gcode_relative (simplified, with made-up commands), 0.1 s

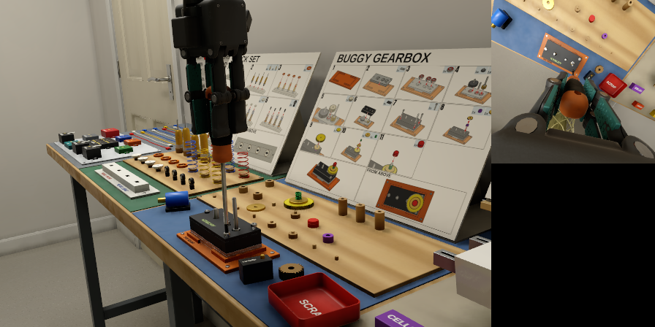R 675 -108 196, 0 0 -100, -14 -99 0, 30. Camera 213 -556 291, 73 64 -24, 65 -76 -6

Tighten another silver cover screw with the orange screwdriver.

G91 G1 X-0.6 Y-0.1 Z-0.1 A0.0 B0.1 C-11.2 S20.9
